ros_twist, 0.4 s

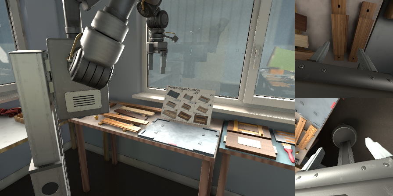R 379 -79 477, 0 0 -100, 0 -100 0, 110. L 285 775 141, 0 -1 -100, -56 83 0, 74. Base. Camera 1 -796 593, 40 86 -30, 91 -42 0

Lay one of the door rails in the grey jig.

right_twist: {linear: {x: 0.000, y: 0.000, z: 0.000}, angular: {x: 0.00, y: 0.00, z: 0.00}}
right_gripper: {position: 0.110}
left_twist: {linear: {x: -0.079, y: 0.120, z: -0.148}, angular: {x: 0.00, y: 0.00, z: 0.15}}
left_gripper: {position: 0.074}
cmd_vel: {linear: {x: 0.000, y: 0.000}, angular: {z: 0.000}}
